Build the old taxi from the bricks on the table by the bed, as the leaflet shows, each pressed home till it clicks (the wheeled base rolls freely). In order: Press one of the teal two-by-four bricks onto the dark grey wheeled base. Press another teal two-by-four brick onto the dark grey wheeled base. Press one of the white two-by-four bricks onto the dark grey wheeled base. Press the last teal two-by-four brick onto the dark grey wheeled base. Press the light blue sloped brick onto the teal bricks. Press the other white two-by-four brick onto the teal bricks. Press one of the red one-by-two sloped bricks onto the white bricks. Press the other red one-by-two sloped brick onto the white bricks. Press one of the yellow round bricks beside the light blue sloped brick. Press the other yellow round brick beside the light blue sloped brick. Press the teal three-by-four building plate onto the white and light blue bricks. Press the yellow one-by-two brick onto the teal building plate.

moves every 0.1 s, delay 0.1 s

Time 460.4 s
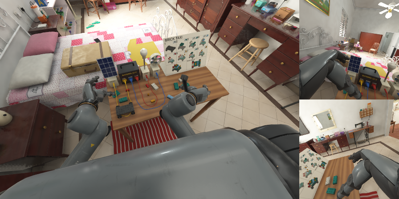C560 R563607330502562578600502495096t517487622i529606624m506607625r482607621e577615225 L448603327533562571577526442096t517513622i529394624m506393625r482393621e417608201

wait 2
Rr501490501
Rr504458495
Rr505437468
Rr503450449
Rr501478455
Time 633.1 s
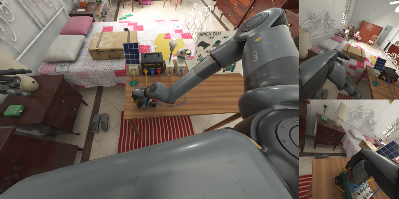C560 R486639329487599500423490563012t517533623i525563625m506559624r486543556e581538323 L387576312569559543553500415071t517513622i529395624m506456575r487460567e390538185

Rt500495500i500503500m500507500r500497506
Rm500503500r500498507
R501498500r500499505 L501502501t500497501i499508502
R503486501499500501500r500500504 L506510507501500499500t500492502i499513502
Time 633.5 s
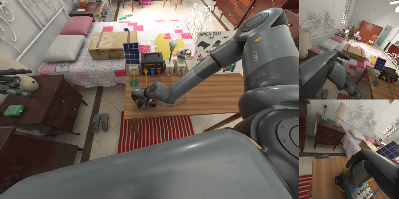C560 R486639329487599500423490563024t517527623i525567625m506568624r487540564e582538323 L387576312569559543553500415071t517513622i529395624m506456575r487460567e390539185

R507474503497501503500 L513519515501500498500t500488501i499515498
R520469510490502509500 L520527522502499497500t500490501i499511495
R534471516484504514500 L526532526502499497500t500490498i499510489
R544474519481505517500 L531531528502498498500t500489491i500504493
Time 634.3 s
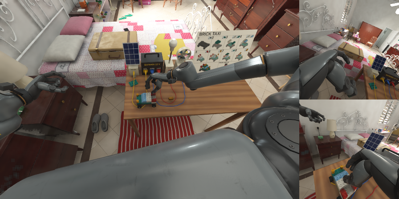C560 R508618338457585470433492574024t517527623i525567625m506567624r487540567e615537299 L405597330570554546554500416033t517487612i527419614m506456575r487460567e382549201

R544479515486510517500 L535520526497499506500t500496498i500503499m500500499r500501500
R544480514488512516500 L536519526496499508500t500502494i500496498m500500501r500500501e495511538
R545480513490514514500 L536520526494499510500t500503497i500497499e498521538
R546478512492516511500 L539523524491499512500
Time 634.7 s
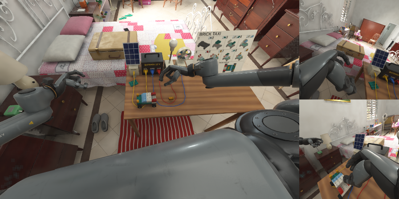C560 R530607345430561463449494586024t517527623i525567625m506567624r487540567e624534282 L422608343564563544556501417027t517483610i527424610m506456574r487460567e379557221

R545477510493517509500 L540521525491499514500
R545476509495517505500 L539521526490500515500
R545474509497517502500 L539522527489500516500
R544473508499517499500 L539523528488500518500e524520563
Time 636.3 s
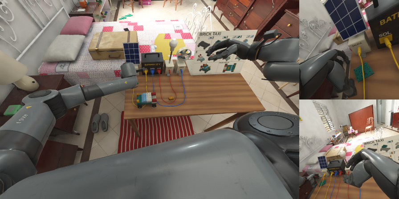C560 R577577357419559506507500600024t517527623i525567625m506567624r487540567e622511251 L466644375500600500555500417031t517486609i527421610m506456575r487460567e421577287

hold
hold
hold
L512502496
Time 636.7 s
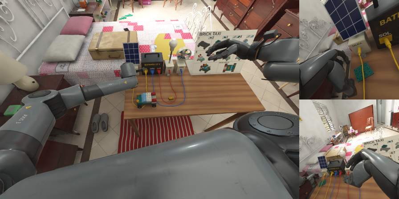C560 R577577357419559506507500600024t517527623i525567625m506567624r487540567e622511251 L466644375500600500555500417031t517486609i527421610m506456575r487460567e420577287

L525504492
L530506491
L527509492
L518515495
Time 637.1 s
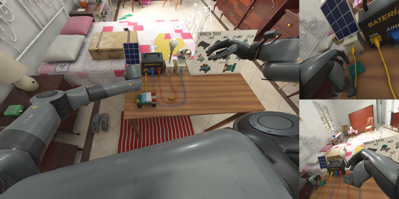C560 R577577357419559506507500600024t517527623i525567625m506567624r487540567e622511251 L476646372500600500555500417031t517486609i527421610m506456575r487460567e427580288

L508519497e510505501
L502517499
L500511499
L506506496
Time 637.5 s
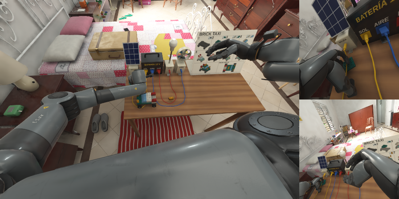C560 R577577357419559506507500600024t517527623i525567625m506567624r487540567e622511250 L479654371500600500555500417031t517486609i527421610m506456575r487460567e430582288

L511502494
L514500492
L515499492
L515499492
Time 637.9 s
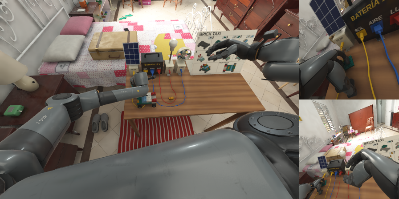C560 R577577357419559506507500600024t517527623i525567625m506567624r487540567e622511251 L484655368500600500555500417031t517486609i527421610m506456575r487460567e432583288

L514500492
L513500492
L513498493
L507489496
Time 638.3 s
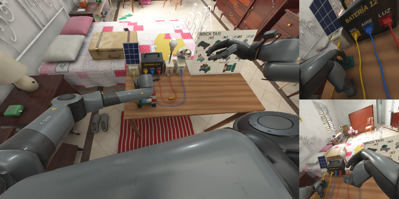C560 R577577357419559506507500600024t517527623i525567625m506567624r487540567e622511251 L490654365500600500555500417031t517486609i527421610m506456575r487460567e435584288

L498480501e493491504
L486480507500499500500e488489503
L478486511500498500500e486491501
L476491512500498500500
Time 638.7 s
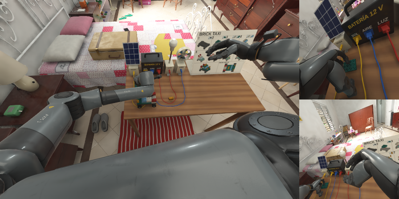C560 R577577357419559506507500600024t517527623i525567625m506567624r487540567e622511251 L489648366500600500556500417031t517486609i527421610m506456575r487460567e432582289

L479493510
L488496506
L496499502
hold
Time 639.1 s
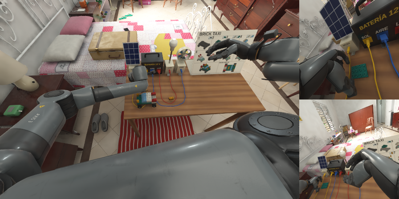C560 R577577357419559506507500600024t517527623i525567625m506567624r487540567e622511250 L481645369500600500557500418031t517486609i527421610m506456575r487460567e428579289

L500500500
hold
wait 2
L501503502500505500500
L503506504500510500500
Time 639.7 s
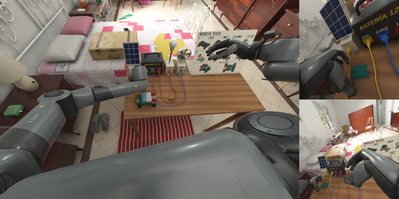C560 R577577357419559506507500600024t517527623i525567625m506567624r487540567e622511251 L481645370500600500555500416031t517486609i527421610m506456575r487460567e428579289

L503508505500513500500
L503510506500514499500
L503513506500514499500
L503516504500512500500
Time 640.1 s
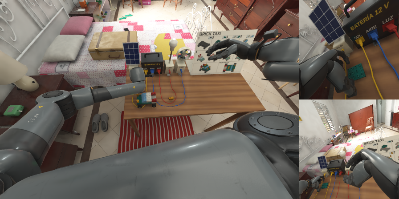C560 R577577357419559506507500600024t517527623i525567625m506567624r487540567e622511250 L482650373500600500537500407031t517486609i527421610m506456575r487460567e427580288

L502517502500507500500e503502500
L501516501
L500509501501501499500
L500503500
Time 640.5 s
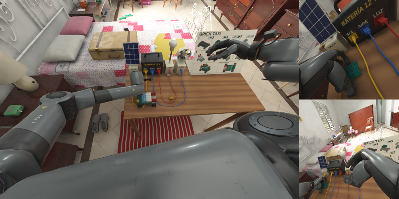C560 R577577357419559506507500600024t517527623i525567625m506567624r487540567e622511250 L483656373500600500530500405031t517486609i527421610m506456575r487460567e428581288

L500500499500500500500
L500500499t500497499i500503499
Lt500492499i499508499
Lt500488499i499511499
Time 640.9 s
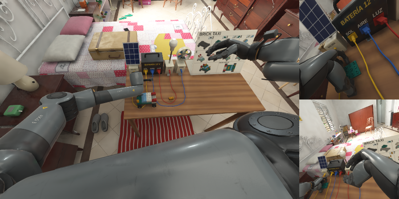C560 R577577357419559506507500600024t517527623i525567625m506567624r487540567e622511251 L483656373500600500530500405029t517485608i527423609m506456575r487460567e428581288

Lt500493500i499509500
Lt501499499i500502499m500500499
Lt502497498i500504498m500500497r500500497
Li500503498
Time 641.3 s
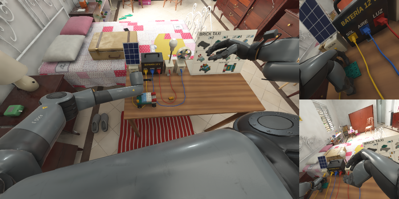C560 R577577357419559506507500600024t517527623i525567625m506567624r487540567e622511251 L483656373500600500530500405025t517483609i526426610m506456574r487460567e428581288

Lt501494498i500505498m500500497r500500497
Lm500500497r500500497
hold
Lt501493498i500507498m500500497r500500497
L500498500
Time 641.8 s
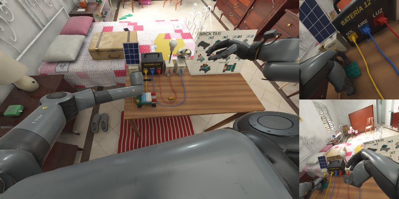C560 R577577357419559506507500600024t517527623i525567625m506567624r487540567e622511251 L483656373500600500530500405025t517483608i526426609m506456569r487460561e428581288

L500486500t501491498i499509497m500500497r500500497
L500472500500501499500
L501463497500507496500m500500497r500499498
L502462493501514493500e470481495
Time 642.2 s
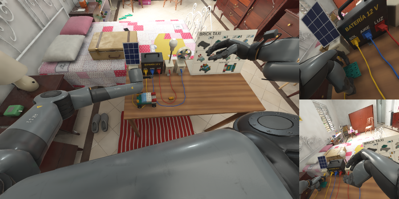C560 R577577357419559506507500600024t517527623i525567625m506567624r487540567e622511250 L483646373503600500526499403025t516482608i526426609m506456566r487459558e423577287

L503474490501521490500e467483490
L504487488500526487500t502492498m500499498r500499499e470489487
L505493487499527485500e474490487
L507494485498528485500e479484492
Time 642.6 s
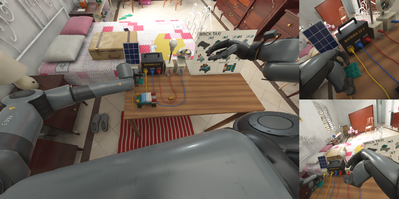C560 R577577357419559506507500600024t517527623i525567625m506567624r487540567e622511251 L486638368520598497490499400026t517482608i526426609m506455563r487458557e410571283

L509492482497528486500
L510488479496528488500e491476502
L514485473498529494500e495481502
L518484468501530500500e499484504
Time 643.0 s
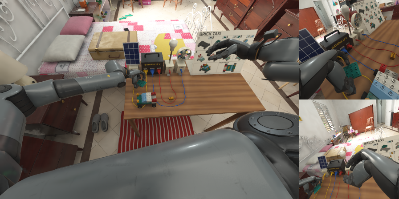C560 R577577357419559506507500600024t517527623i525567625m506567624r487540567e622511250 L491633358530594482450500414026t517482608i526426609m506455563r487458557e405562282

L518487468505529506500
L516490471509528508500
L513494475511528508500
L511497478511528507500
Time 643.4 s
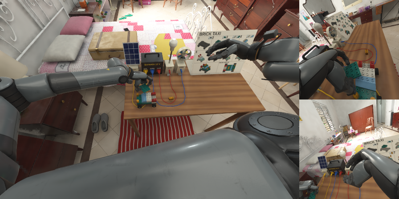C560 R577577357419559506507500600024t517527623i525567625m506567624r487540567e622511251 L498629345512598485418501442026t517482608i526426609m506455563r487458557e406558284

L510500480511527506500
L509502482510525505500
L506510487507518504500
L504516492504510502500
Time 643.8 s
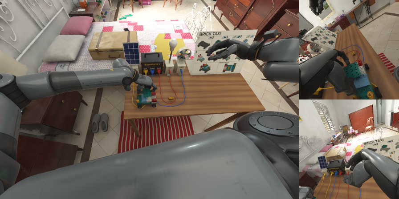C560 R577577357419559506507500600024t517527623i525567625m506567624r487540567e622511251 L501630338500600497403499475026t517482608i526426609m506455563r487458557e408557286

L502512497502504501500
hold
hold
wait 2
L499503501497500499500
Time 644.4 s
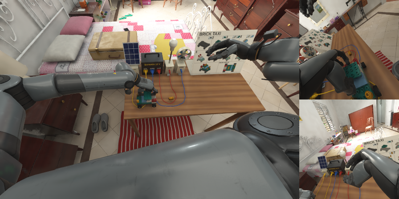C560 R577577357419559506507500600024t517527623i525567625m506567624r487540567e622511251 L502634338499600499402499478026t517482608i526426609m506455563r487458557e409559286

L499506501495499499500e504500503
L500506501494498499500
L500505501495498499500
hold
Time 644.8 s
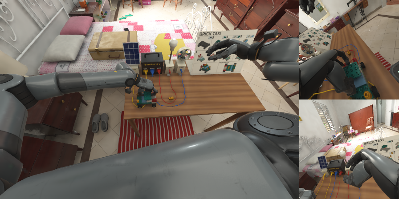C560 R577577357419559506507500600024t517527623i525567625m506567624r487540567e622511250 L502635338501600493403499477026t517482608i526426609m506455563r487458557e410559287

L500500500499500500500
hold
hold
hold
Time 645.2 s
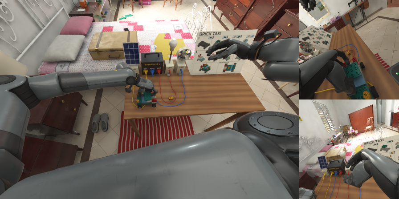C560 R577577357419559506507500600024t517527623i525567625m506567624r487540567e622511250 L502636338501600490403499476026t517482608i526426609m506455563r487458557e411560287

L500500500
hold
L499501500
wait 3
L500500501500500501500
L500501501
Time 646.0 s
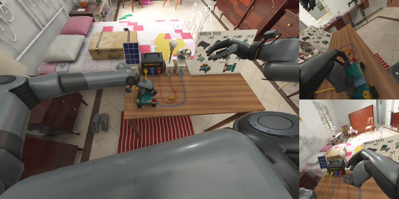C560 R577577357419559506507500600024t517527623i525567625m506567624r487540567e622511250 L501636338501600490403499476026t517482608i526426609m506455563r487458557e411560287

L500503500
L500504500
L500503499
L499502498
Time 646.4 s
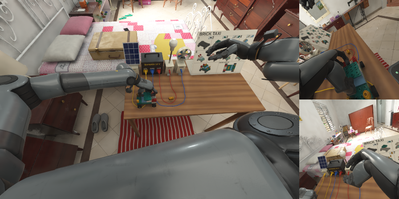C560 R577577357419559506507500600024t517527623i525567625m506567624r487540567e622511250 L501637338500600490403498476026t517483608i526426609m506455563r487458557e411560287

L499503498
L499504499
hold
L499504500
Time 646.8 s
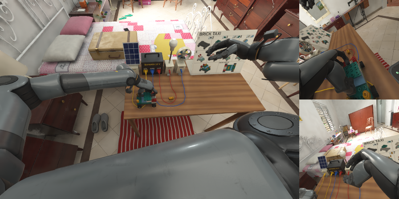C560 R577577357419559506507500600024t517527623i525567625m506567624r487540567e622511251 L501638338500600491403498476026t517483608i526426609m506455563r487458557e411561287

hold
hold
hold
L499502500
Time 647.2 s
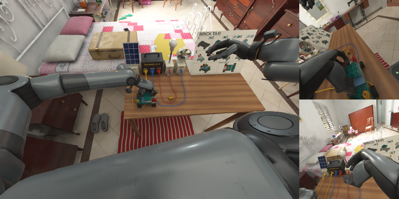C560 R577577357419559506507500600024t517527623i525567625m506567624r487540567e622511251 L501638338500600491403498476026t517483608i526426609m506455563r487458557e411561288

L500500500500500500500t502494499i499507498
L500499500t501498500i500502500
Lt500501500i500499500
Li500498500
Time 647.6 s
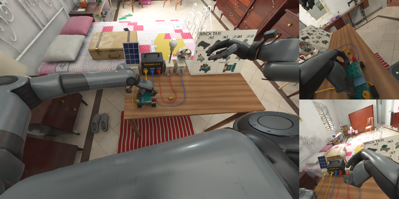C560 R577577357419559506507500600024t517527623i525567625m506567624r487540567e622511250 L501637338500600490403498476026t517483608i526426609m506455563r487458557e411560287

Lt499502500i500497500
L500500500t500503501i500497501m500501504r500501504
Lm500502507r500502506
Lm500501509r500502506
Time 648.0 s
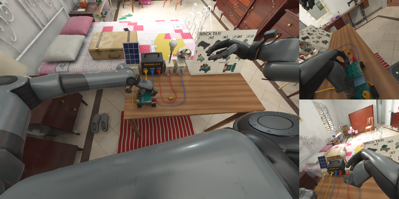C560 R577577357419559506507500600024t517527623i525567625m506567624r487540567e622511251 L501637338500600491403498476029t517485608i527423609m506455564r487458558e411560287

L500498500i500499500r500501505
L500490500m500499504r500500504
L500482500m500499503
L500480500m500500502
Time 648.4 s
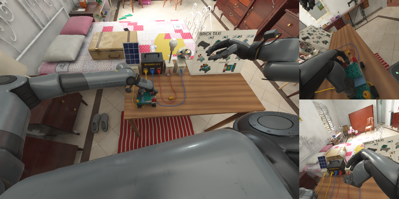C560 R577577357419559506507500600024t517527623i525567625m506567624r487540567e622511250 L501634338501600490403498476031t517486609i527422610m506456573r487460566e410559287

L500482500
L499489500
hold
hold
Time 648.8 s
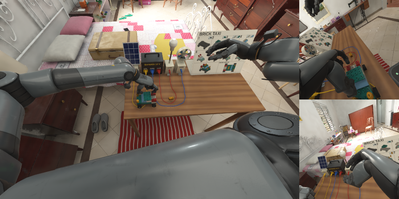C560 R577577357419559506507500600024t517527623i525567625m506567624r487540567e622511251 L501628338500600491403498476031t517486609i527422610m506456575r487460566e409556287

hold
Li500499502m500500501
Lt500504507i500493509m500499512
Lt500513513i501483514m500485534
Lt500522512i502479511m500462545
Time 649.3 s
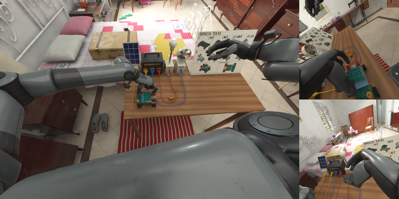C560 R577577357419559506507500600024t517527623i525567625m506567624r487540567e622511250 L501628338500600490403498476036t517489613i527416617m506457583r487460566e409556287

Lt500520506i501484504m500443534
Lm500458516
Lt500506499i500496499m500473502
Lm500488499
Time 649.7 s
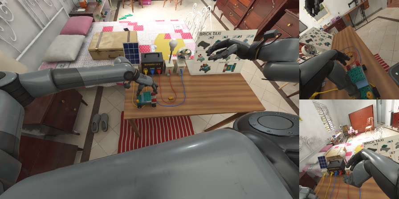C560 R577577357419559506507500600024t517527623i525567625m506567624r487540567e622511250 L501628338500600490403498476096t517511622i529395624m506400626r487460566e409556287

hold
L500500499500498500500t500494501i499509501m500506499
L500500499501494500500t500489502i499511502m500511500
L500500499501490501500t500488501i499511500m500512500e497493499
